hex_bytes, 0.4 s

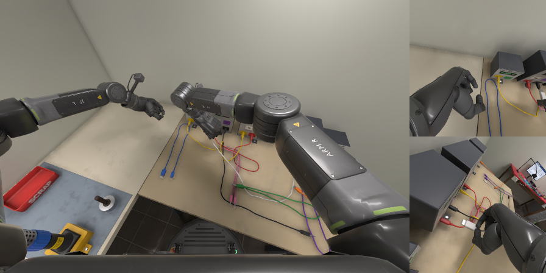R 33 509 404, 2 100 3, 92 -1 -39, 0, tips 17 38 107, 19 52 109, 7 45 63, -10 43 56, -22 42 51. L -185 472 479, 64 74 -23, 6 -34 -94, 9, tips 18 -30 107, 18 -64 108, 7 -44 75, -10 -40 66, -21 -39 59. Base. Head 0 50. Camera 1383, 0 79 61, 100 0 0

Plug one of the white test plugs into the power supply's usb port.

8907F88217E67EB820FE6800800800800800800800800800800800800800800800800800800800800800E7E800800800800800800800800800800800800800800800800800800800800
